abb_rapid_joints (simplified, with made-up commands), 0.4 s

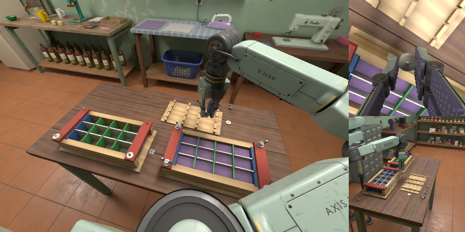R joints 62 107 -73 117 -67 96 28, 628 0 161, 0 0 -100, 51 -86 0, 21. Torso joints 618. Base. Camera 232 21 547, 65 18 -74, 27 -96 0
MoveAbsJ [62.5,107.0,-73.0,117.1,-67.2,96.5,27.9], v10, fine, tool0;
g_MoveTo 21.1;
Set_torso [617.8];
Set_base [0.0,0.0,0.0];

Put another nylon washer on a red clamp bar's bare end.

MoveAbsJ [50.4,111.2,-74.0,119.7,-63.8,92.1,42.3], v300, fine, tool0;
g_MoveTo 13.2;
Set_base [-0.2,-0.2,0.0];
